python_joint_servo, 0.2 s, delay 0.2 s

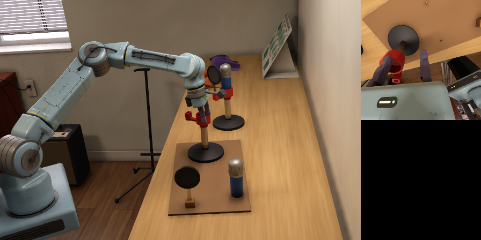R joints -36 59 -67 78 27 79 162, 680 3 196, 11 -17 -98, -58 -81 8, 63. Torso joints 527. Base. Camera 167 -1253 851, 29 85 -43, 93 -36 -10
arm.servo_j([-0.624, 1.034, -1.173, 1.365, 0.465, 1.372, 2.836])
arm.gripper.move(0.063)
torso.move(0.527)
base.move(0.000, 0.000, 0.000)

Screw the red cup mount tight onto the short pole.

arm.servo_j([-0.737, 1.278, -1.442, 1.717, 0.966, 0.853, 2.911])
arm.gripper.move(0.061)
torso.move(0.526)
base.move(0.000, 0.000, -0.001)
